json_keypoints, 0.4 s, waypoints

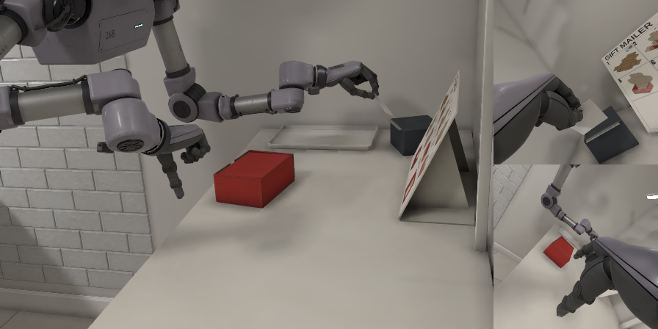R 345 -254 172, 14 37 -92, 0 93 37, 64, tips 15 -7 125, 25 100 126, 5 43 74, -11 40 66, -27 38 59. L 570 398 167, 63 31 -71, -64 -31 -71, 0, tips 15 -41 123, 21 -53 124, 5 -52 124, -12 -43 56, -28 -40 51. Base. Camera 896 -1266 588, -37 87 -34, 93 37 -8
{"right": {"points": [328.0, -298.2, 282.4, 344.6, -292.5, 156.5, 344.6, -215.0, 187.8], "thumb": [15.1, -7.2, 124.5], "index": [25.3, 99.6, 125.9], "middle": [5.0, 43.1, 73.9], "ring": [-11.3, 39.9, 65.9], "little": [-27.1, 37.8, 59.0]}, "left": {"points": [493.8, 361.0, 252.1, 563.4, 395.3, 160.1, 576.2, 401.6, 174.2], "thumb": [15.0, -41.3, 123.2], "index": [20.9, -52.7, 124.4], "middle": [5.0, -51.9, 124.4], "ring": [-11.8, -42.9, 56.1], "little": [-27.8, -40.4, 51.2]}, "base": [0.0, 0.0, 0.000]}

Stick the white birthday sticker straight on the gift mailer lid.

{"right": {"points": [328.0, -298.2, 282.4, 344.6, -292.3, 156.6, 344.6, -215.3, 187.7], "thumb": [15.9, -7.6, 124.6], "index": [25.3, 98.7, 125.8], "middle": [5.0, 43.2, 74.0], "ring": [-11.3, 39.9, 66.3], "little": [-27.2, 38.1, 58.6]}, "left": {"points": [456.4, 273.5, 251.7, 535.4, 275.0, 160.8, 549.3, 274.4, 175.1], "thumb": [15.4, -50.6, 120.0], "index": [20.0, -46.4, 121.7], "middle": [5.0, -47.4, 122.2], "ring": [-11.7, -43.0, 56.0], "little": [-27.6, -40.5, 51.1]}}
